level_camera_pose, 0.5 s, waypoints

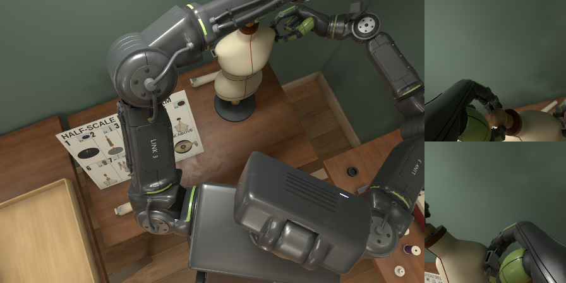R 169 699 494, -87 35 -35, -38 -1 93, 19, tips 15 29 124, 24 63 125, 7 63 125, -10 43 56, -22 42 51. L 80 567 457, -1 100 1, 66 1 -75, 24, tips 15 -27 124, 24 -67 125, 7 -66 125, -10 -40 64, -21 -40 58. Base. Camera 1109, -1 97 26, 100 1 0
R542675374413535465462499593019t500500500i500500500m500500500r500500500l500500500 L520642364499600501566501425024t500500500i500500500m500500500r500500500l500500500 B500500500

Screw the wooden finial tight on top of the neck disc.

R542675373413535465462499593005t501514496i499495498m499492497l501499501 L519642364500600500470500405009t500490498i499506498m500504499r500500495l501500496
